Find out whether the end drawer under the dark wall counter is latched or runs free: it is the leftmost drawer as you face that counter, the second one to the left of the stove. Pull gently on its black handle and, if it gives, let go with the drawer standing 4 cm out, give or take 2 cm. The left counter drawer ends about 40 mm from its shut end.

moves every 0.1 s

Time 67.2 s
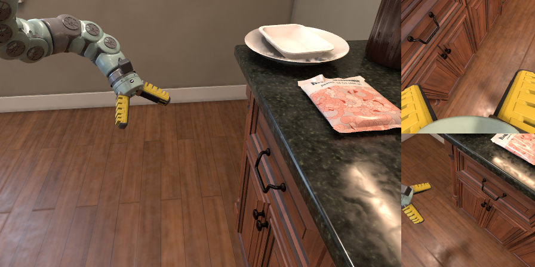C537 R466603404556565449427508432087e408557405

hold
R500502500
R500508500e500508500
R500517500e500517500
R499525499e500524500
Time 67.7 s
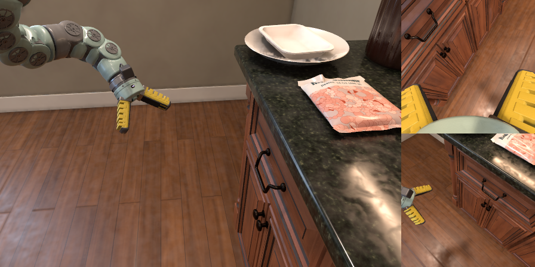C537 R466606405556565449427508432087e408560405

R500529500e501525500
R500526500e501524500
R500523500e500522500
R500520500e499521500
R500521500e500521500
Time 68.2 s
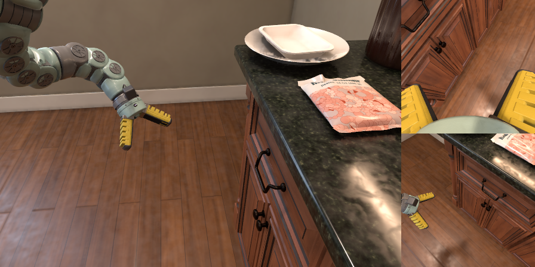C537 R466620404556565448427508432087e408572405

R500520500e500521500
R500518500e499520499
R500513500e499517499
hold
R500501500
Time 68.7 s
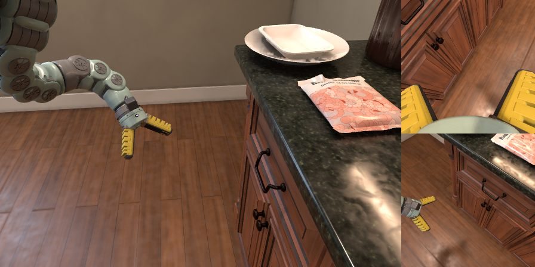C537 R466626404556565449427508432087e408581405

hold
hold
hold
hold
hold
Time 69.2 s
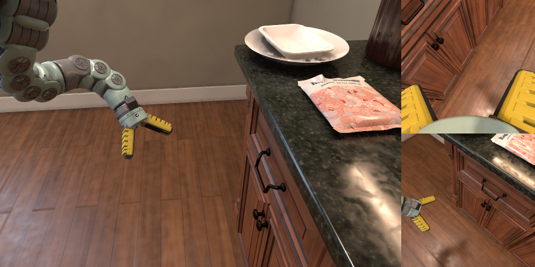C537 R466626404556565449427508432087e408581405

hold
hold
hold
hold
R511501497503502497460
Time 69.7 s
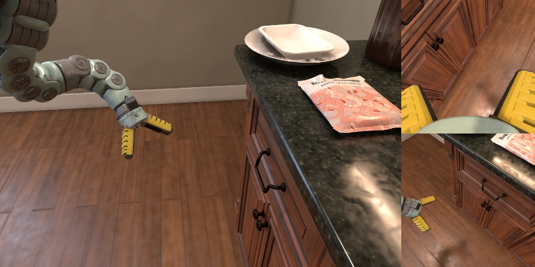C537 R467626404556565449427509432087e408581405

R523502494506504494460
R537503490510506491460
R544503488512507489500
R546502486514507487460
R545502487515506487460
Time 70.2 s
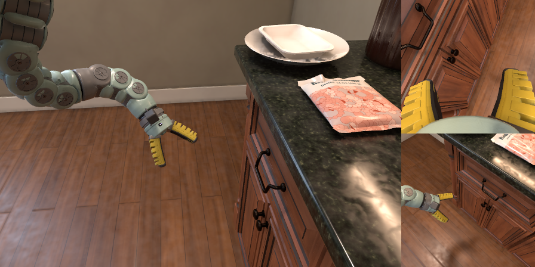C537 R486628399562564454424534445069e418585403

R542502487516505487460
R541500488516504487462e519504495
R539499488517503488500e518503494
R536500488518503489500
R533499488518502489500
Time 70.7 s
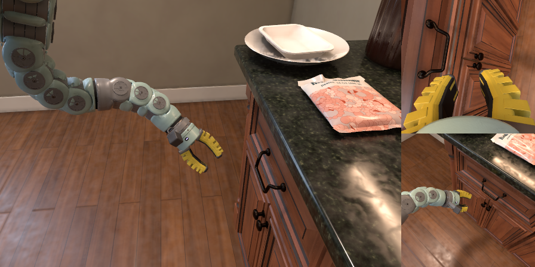C537 R506629392572562467430562464029e429587400

R530498489518501489500
R527497490519500490500
R524497490519500492500
R520496492517500493500
R515497493515500494500
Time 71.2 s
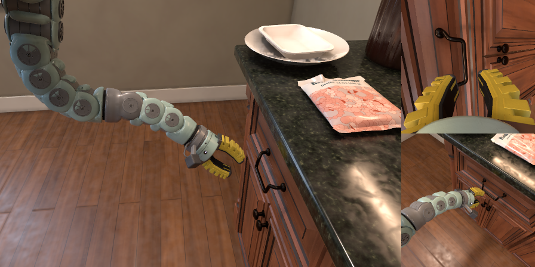C537 R518627387580557485441579487028e436586391

R509499495511500496500
R506499496508499498500
R504498499504499499500
hold
hold
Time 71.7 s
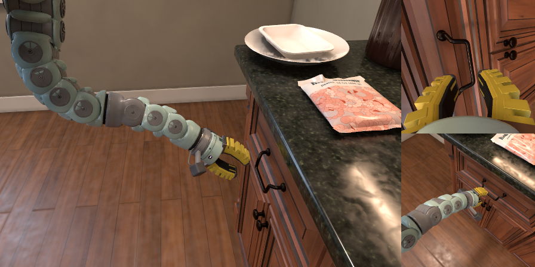C537 R521627386582556491443582494028e439585386

R499501500500500500500
hold
R500500500
R505504500
R512511500
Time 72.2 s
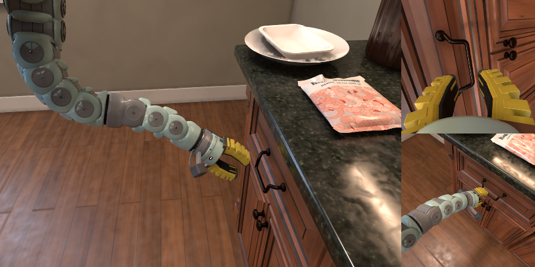C537 R522628386582556491443582494028e439585386

R520518500
R525520500
R524520499
R521517499
R517513499
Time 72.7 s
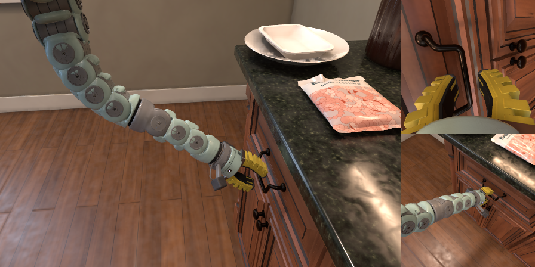C537 R533638385582556491443582494028e453587392

R512509499
R508506499501500500471
R505503500
R502502500
hold
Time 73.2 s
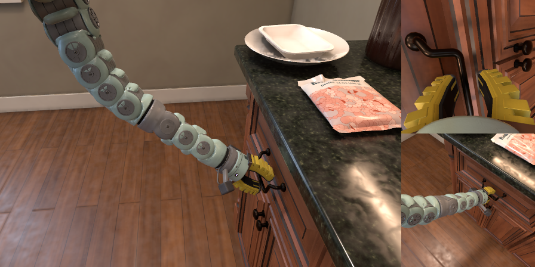C537 R536640385583556491444583495025e460587394

R500501500
hold
hold
hold
hold
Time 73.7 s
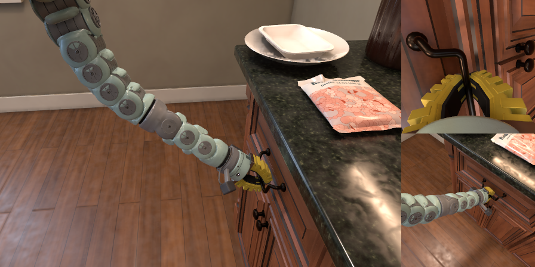C537 R537639385583555491444583495001e460587394

hold
hold
hold
R495502500
R494502500
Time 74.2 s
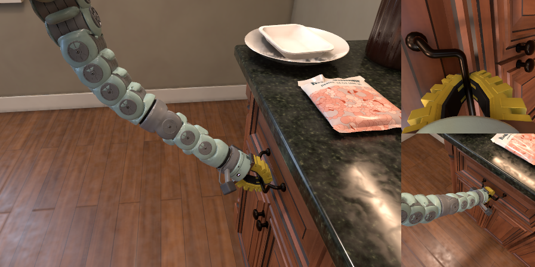C537 R537639385583555491444583495000e461587394

R492503499
R490505499
R488506499
R486507499
R485508499
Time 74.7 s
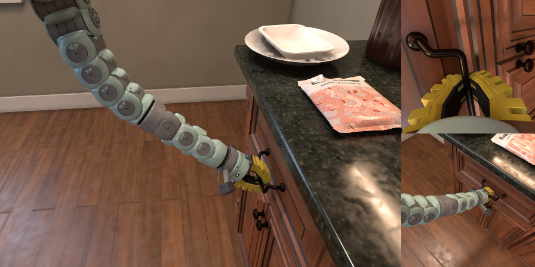C537 R537639385583555492445583495000e459587394

R484509499
R483510498
R482510498
R481510498
R481510498500501503500
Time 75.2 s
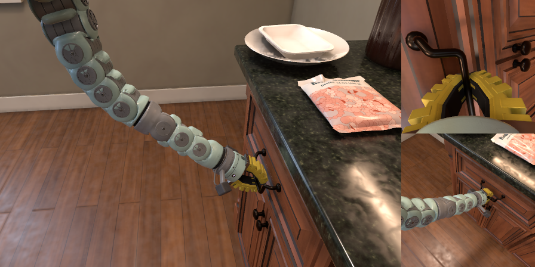C537 R535639385584554492446584494000e456588394

R481510498
R481510498
R481510498
R481510498
R481509498
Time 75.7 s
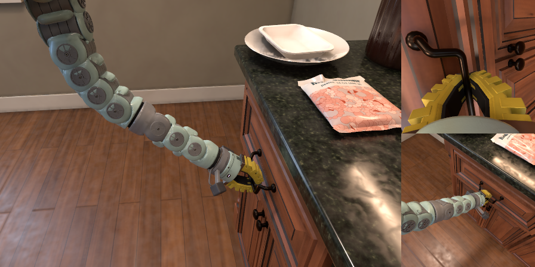C537 R532639385584554492445583494000e453589393

R481508498
R481507498
R482507498
R483506498
R484505498
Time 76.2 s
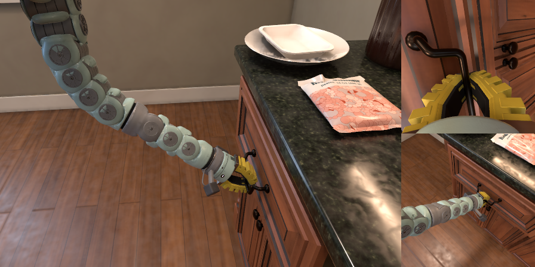C537 R528639384583555491444583494000e449589392

R485504499
R487504499
hold
hold
hold
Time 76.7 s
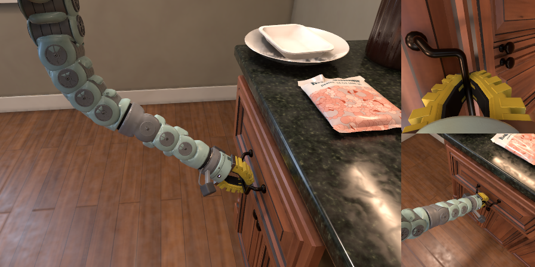C537 R526639384583555491444583494000e447589391

R491503499500501501540
R491503499500501501540
R490502499500501501540
R490502500500501501540
R495500500500500500540
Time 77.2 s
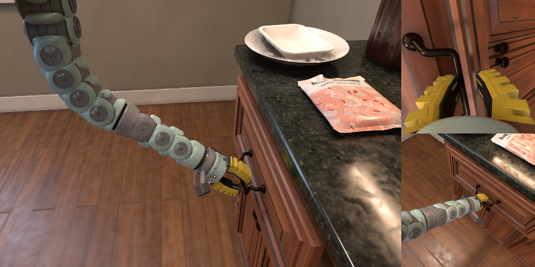C537 R523640384582556491443582495028e445589391

R499498500500500500540
R496496500500500500540
R491494501500500500540
R482489502500500500537
R475484502
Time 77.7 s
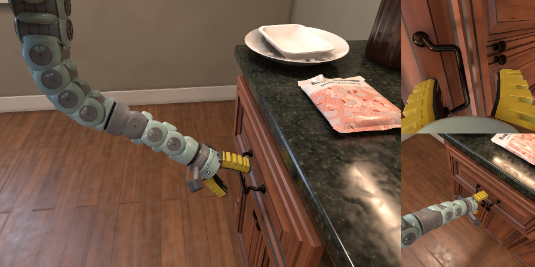C537 R518636385582556491443582495070e440589390

R469479502
R468478502
R471480503500500499500
R476483503
R483487501
